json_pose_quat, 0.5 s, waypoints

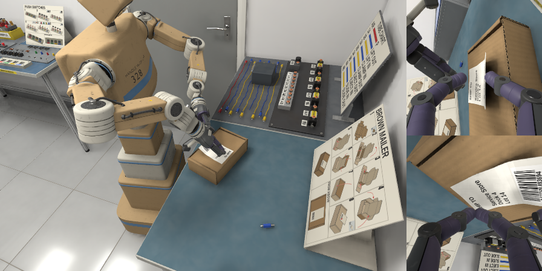R 476 -305 950, 50 23 -84, -42 91 0, 0, tips 0 -6 145, 0 8 146. L 409 -254 954, 30 -88 -36, -40 23 -89, 23, tips 0 22 145, 0 -17 146. Base. Camera 557 -946 1643, -16 71 -69, 99 15 -8
{"right": {"position": [0.476, -0.305, 0.950], "rotation": [0.278, -0.206, 0.936, 0.060], "gripper": 0.000, "thumb": [0.000, -0.006, 0.145], "index": [0.000, 0.008, 0.146]}, "left": {"position": [0.409, -0.254, 0.954], "rotation": [0.005, -0.256, 0.784, -0.565], "gripper": 0.023, "thumb": [0.000, 0.022, 0.145], "index": [0.000, -0.017, 0.146]}, "base": [0.000, 0.000, 0.000]}

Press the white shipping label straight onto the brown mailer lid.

{"right": {"position": [0.480, -0.300, 0.932], "rotation": [0.279, -0.205, 0.936, 0.059], "thumb": [0.000, -0.003, 0.144], "index": [0.000, 0.004, 0.145]}, "left": {"gripper": 0.024, "thumb": [0.000, 0.023, 0.147], "index": [0.000, -0.018, 0.146]}}
